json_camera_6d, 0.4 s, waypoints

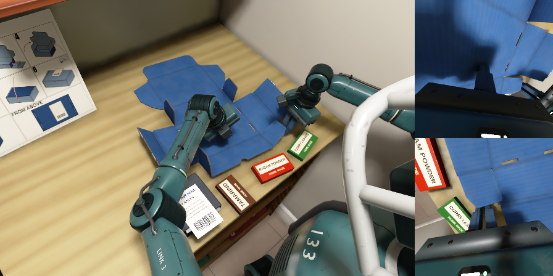R 249 -31 967, -24 61 75, -52 -73 43, 8. L 64 -15 943, 35 30 89, 79 -61 -10, 0. Base. Camera 758, 13 -58 -80
{"right": {"position": [0.249, -0.031, 0.967], "rotation": [-0.819, 0.292, -0.494, -0.523, -0.733, 0.435], "gripper": 0.008}, "left": {"position": [0.064, -0.015, 0.943], "rotation": [-0.509, -0.738, 0.444, 0.788, -0.606, -0.105], "gripper": 0.000}, "base": [0.000, 0.000, 0.000]}

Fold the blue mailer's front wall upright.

{"right": {"position": [0.231, -0.036, 0.939], "rotation": [-0.803, 0.252, -0.540, -0.523, -0.733, 0.436], "gripper": 0.009}, "left": {"position": [0.062, -0.010, 0.949], "rotation": [-0.510, -0.735, 0.446, 0.791, -0.605, -0.094], "gripper": 0.002}, "base": [0.000, 0.000, 0.000]}
